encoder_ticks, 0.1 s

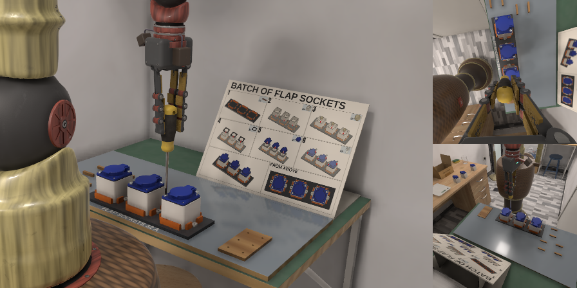R joints -19 2 31 99 0 48 116, 507 168 253, 0 0 -100, 99 -12 0, 31. Torso joints 280. Camera -309 -507 559, 79 53 -31, 57 -82 5
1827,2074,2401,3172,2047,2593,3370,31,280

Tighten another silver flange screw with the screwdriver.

1827,2075,2400,3170,2046,2594,3044,22,280
